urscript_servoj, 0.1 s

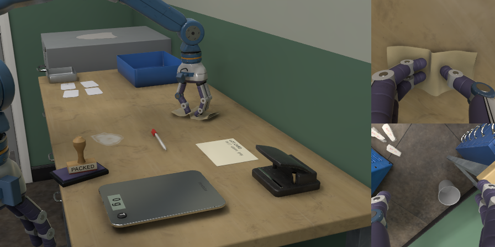R joints 121 0 67 0 -53 -90, 658 -226 92, 0 0 -100, 0 100 0, 126, tips 0 -75 146, 12 74 147, -12 74 147. L joints 114 53 51 -22 -55 -41, 500 661 18, 1 1 -100, -100 7 -1, 20, tips 0 19 146, 12 -18 146, -12 -18 147. Torso joints 748. Camera 1105 -581 460, -43 84 -33, 89 45 -3
servoj([2.1083, 0.0002, 1.1627, -0.0002, -0.9304, -1.5709]) # right
rq_move(0) # right
set_thumb([0.000, -0.075, 0.146]) # right
set_index([0.012, 0.074, 0.147]) # right
set_middle([-0.012, 0.074, 0.147]) # right
servoj([1.9928, 0.9224, 0.8874, -0.3851, -0.9591, -0.7223]) # left
rq_move(214) # left
set_thumb([0.000, 0.019, 0.146]) # left
set_index([0.012, -0.018, 0.146]) # left
set_middle([-0.012, -0.018, 0.147]) # left
set_torso([0.748])

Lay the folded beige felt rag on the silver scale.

servoj([2.1048, -0.0029, 1.1551, 0.0000, -0.9354, -1.5683]) # right
servoj([1.9623, 0.9148, 0.8633, -0.3585, -0.9686, -0.7353]) # left
rq_move(235) # left
set_thumb([0.000, 0.013, 0.145]) # left
set_index([0.012, -0.013, 0.146]) # left
set_middle([-0.012, -0.013, 0.147]) # left
